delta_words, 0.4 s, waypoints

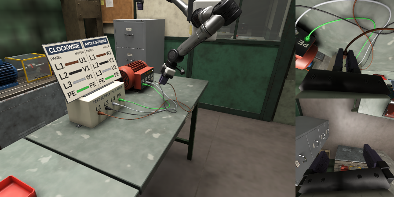R -68 -54 1935, 0 100 0, -12 0 -99, 94. L 89 372 1074, -41 91 7, 16 15 -98, 13. Camera 1374, 0 41 91, 100 0 0

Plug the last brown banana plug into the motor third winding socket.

R right 0 tipaway 0 L right 8 down 26 away 153 tipaway 4 cw 22 close 13
